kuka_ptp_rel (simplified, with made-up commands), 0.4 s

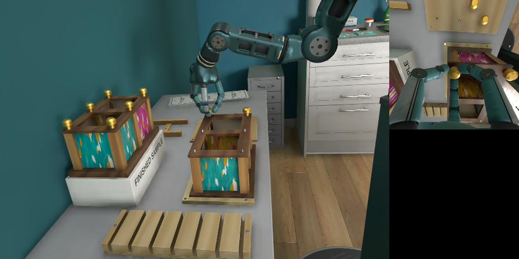R joints -58 16 90 -18 -71 -152, 347 365 158, -1 0 -100, -86 -50 1, 24, tips 0 -21 153, 18 10 153, -17 10 153. Torso joints 833. Base. Camera -560 735 525, 86 -30 -40, -37 -92 -11

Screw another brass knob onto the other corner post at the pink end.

PTP_REL {A1 -4.24, A2 4.57, A3 -6.98, A4 -18.36, A5 -13.20, A6 33.93}
GRIP(5.2)
SET_thumb({thumb_x 0.0, thumb_y 5.9, thumb_z -3.9})
SET_index({index_x -9.1, index_y -5.9, index_z -4.8})
SET_middle({middle_x 9.5, middle_y -5.4, middle_z -5.3})
